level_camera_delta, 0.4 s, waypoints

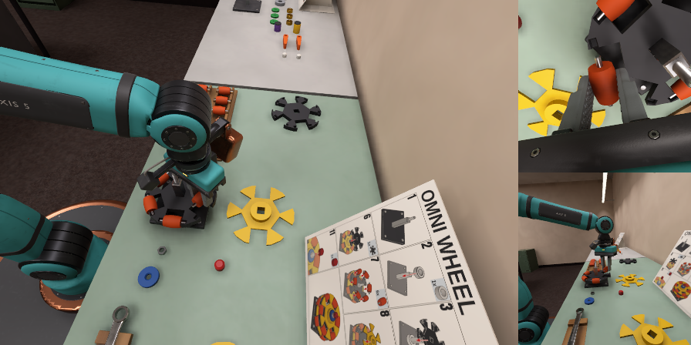R -101 490 302, 0 100 0, -81 0 59, 25. Camera 581, 4 80 60, 100 -5 0

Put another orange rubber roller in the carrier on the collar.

R501509491499497500476
